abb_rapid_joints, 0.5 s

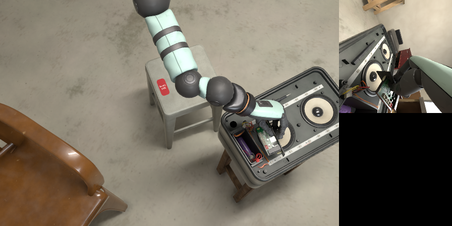R joints 4 51 36 -51 -30 -48, 741 136 727, 62 5 -79, 13 98 16, 0, tips 14 38 124, 21 51 126, 5 51 125, -11 47 121, -28 48 109. Torso joints 101. Base. Camera 904 -260 1713, -34 15 -93, 47 88 -3
MoveAbsJ [4.5,50.7,35.7,-50.5,-30.0,-48.2], vmax, fine, tool0;
g_MoveTo 0.0;
Set_thumb [14.2,38.2,124.4];
Set_index [20.7,51.2,125.9];
Set_middle [5.0,51.3,125.1];
Set_ring [-10.7,46.7,121.4];
Set_little [-28.3,48.4,109.4];
Set_torso [100.7];
Set_base [0.0,0.0,0.0];

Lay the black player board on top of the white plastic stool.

MoveAbsJ [4.7,50.2,43.6,-54.4,-34.0,-41.3], vmax, fine, tool0;
Set_thumb [18.0,57.4,117.1];
Set_index [19.6,39.9,121.7];
Set_middle [5.0,47.4,123.1];
Set_ring [-10.8,44.9,120.5];
Set_little [-28.3,49.0,109.4];
Set_base [-0.1,-0.1,0.0];
